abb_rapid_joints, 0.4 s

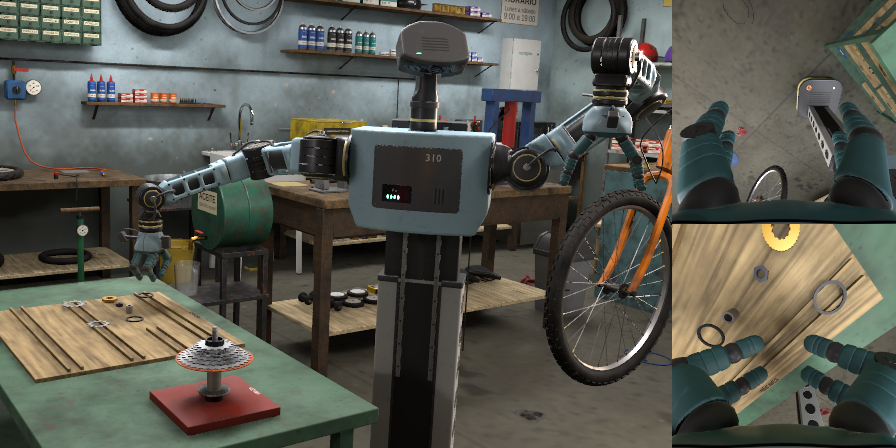R joints 97 138 -113 83 -93 72 -55, 37 -683 75, 1 1 -100, -100 -2 -1, 34, tips 19 -25 109, 19 25 109, -19 25 110, -19 -25 110. L joints 11 128 10 107 133 -98 110, 352 368 444, 0 0 -100, 0 -100 0, 112, tips 19 66 131, 19 -66 131, -19 -66 131, -19 66 131. Torso joints 719. Base. Camera 1851 228 595, -96 -23 -17, -24 97 4
T_ROB_R: MoveAbsJ [97.3,138.4,-112.8,83.3,-92.7,71.9,-54.6], vmax, fine, tool0;
T_ROB_R: g_MoveTo 33.8;
T_ROB_R: Set_thumb [18.6,-24.9,109.1];
T_ROB_R: Set_index [18.6,25.1,109.4];
T_ROB_R: Set_middle [-18.6,24.7,109.8];
T_ROB_R: Set_ring [-18.6,-24.6,109.8];
T_ROB_L: MoveAbsJ [11.2,127.8,10.4,106.6,132.8,-98.3,109.6], vmax, fine, tool0;
T_ROB_L: g_MoveTo 111.7;
T_ROB_L: Set_thumb [18.6,66.1,131.1];
T_ROB_L: Set_index [18.6,-66.1,131.0];
T_ROB_L: Set_middle [-18.6,-66.1,131.0];
T_ROB_L: Set_ring [-18.6,66.1,131.1];
Set_torso [719.1];
Set_base [0.0,0.0,0.0];

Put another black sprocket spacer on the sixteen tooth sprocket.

T_ROB_R: MoveAbsJ [104.0,134.2,-117.6,62.3,-90.4,70.4,-65.5], vmax, fine, tool0;
T_ROB_R: Set_thumb [18.6,-25.5,109.2];
T_ROB_R: Set_index [18.6,24.6,109.6];
T_ROB_R: Set_middle [-18.6,24.8,109.7];
T_ROB_R: Set_ring [-18.6,-24.7,109.8];
T_ROB_L: MoveAbsJ [11.2,127.9,10.4,106.6,132.8,-98.4,109.6], vmax, fine, tool0;
Set_base [0.1,0.0,0.0];
